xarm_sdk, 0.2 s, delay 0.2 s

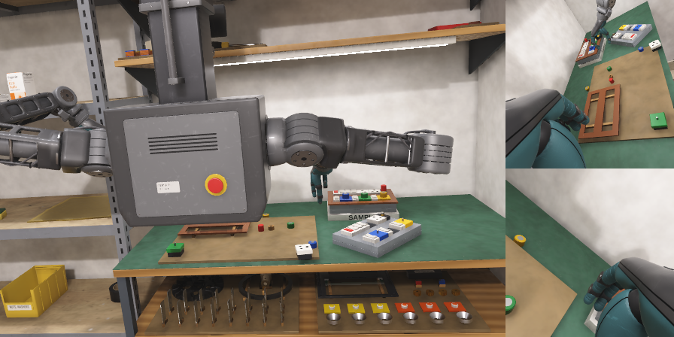R 493 -287 122, 5 -1 -100, 99 12 5, 54, tips 15 14 125, 24 83 126, 6 84 126, -10 40 66. L 321 382 329, 1 1 -100, -51 86 0, 96, tips 15 12 123, 21 -106 124, 4 -106 125, -13 -107 122. Base. Camera -924 -256 538, 97 13 -21, 12 -99 -8
right.set_servo_cartesian([492.8, -286.7, 121.5, 177.4, 0.6, 96.7])
right.set_gripper_position(481)
right.move_thumb(15.4, 14.2, 124.7)
right.move_index(23.9, 83.3, 125.7)
right.move_middle(5.9, 83.6, 125.6)
right.move_ring(-9.9, 40.1, 65.9)
left.set_servo_cartesian([321.1, 382.4, 329.1, 179.8, 0.8, -149.5])
left.set_gripper_position(850)
left.move_thumb(15.0, 12.0, 123.1)
left.move_index(21.1, -105.7, 124.2)
left.move_middle(4.0, -106.2, 125.3)
left.move_ring(-12.5, -106.9, 121.5)
base.move(0.0, 0.0, 0.0)

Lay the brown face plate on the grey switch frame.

right.set_servo_cartesian([499.0, -185.1, 112.4, 178.0, 0.7, 94.8])
right.set_gripper_position(451)
right.move_thumb(15.4, 13.9, 124.6)
right.move_index(23.7, 80.0, 124.5)
right.move_middle(5.9, 80.6, 125.7)
right.move_ring(-9.9, 40.1, 66.8)
left.set_servo_cartesian([321.1, 382.5, 329.2, 179.8, 0.8, -149.5])
base.move(0.0, -0.1, 0.0)
